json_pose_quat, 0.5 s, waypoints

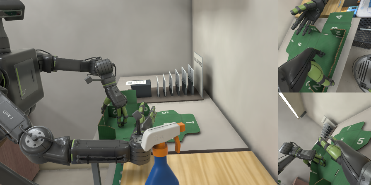R 526 -134 907, -62 78 1, 78 62 0, 46, tips 69 88 86, 33 143 97, 5 154 102, -22 142 101, -49 122 85. L 434 4 854, -28 19 -94, -76 56 33, 95, tips 16 8 123, 24 -102 126, 6 -101 124, -10 -40 66, -21 -39 60. Base. Camera 606 -1010 1272, -4 96 -29, 100 3 -7
{"right": {"position": [0.526, -0.134, 0.907], "rotation": [0.638, -0.306, -0.635, -0.310], "gripper": 0.046, "thumb": [0.069, 0.088, 0.086], "index": [0.033, 0.143, 0.097], "middle": [0.005, 0.154, 0.102], "ring": [-0.022, 0.142, 0.101], "little": [-0.049, 0.122, 0.085]}, "left": {"position": [0.434, 0.004, 0.854], "rotation": [0.083, 0.446, -0.879, -0.148], "gripper": 0.095, "thumb": [0.016, 0.008, 0.123], "index": [0.024, -0.102, 0.126], "middle": [0.006, -0.101, 0.124], "ring": [-0.010, -0.040, 0.066], "little": [-0.021, -0.039, 0.060]}, "base": [0.000, 0.000, 0.000]}

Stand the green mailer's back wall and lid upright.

{"right": {"position": [0.507, -0.134, 0.904], "rotation": [0.587, -0.271, -0.692, -0.322], "thumb": [0.069, 0.087, 0.087], "index": [0.034, 0.143, 0.096], "middle": [0.006, 0.154, 0.102], "ring": [-0.022, 0.144, 0.098], "little": [-0.048, 0.120, 0.086]}, "left": {"position": [0.433, 0.006, 0.836], "rotation": [0.098, 0.440, -0.877, -0.166], "gripper": 0.096, "thumb": [0.013, 0.005, 0.123], "index": [0.024, -0.104, 0.124], "middle": [0.008, -0.128, 0.119], "ring": [-0.010, -0.041, 0.066]}}
